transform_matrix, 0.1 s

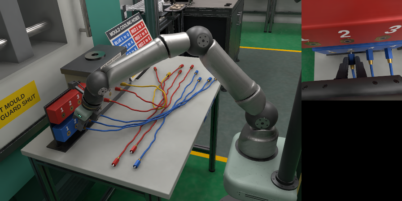R 647 295 69, 50 -1 -87, -2 -100 0, 16. Base. Camera 47 943 664, 37 -77 -52, -92 -39 -8
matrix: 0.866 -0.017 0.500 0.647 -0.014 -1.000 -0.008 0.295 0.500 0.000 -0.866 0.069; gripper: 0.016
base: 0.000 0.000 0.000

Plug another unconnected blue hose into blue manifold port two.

matrix: 0.865 -0.017 0.502 0.655 -0.014 -1.000 -0.009 0.295 0.502 0.000 -0.865 0.069; gripper: 0.000
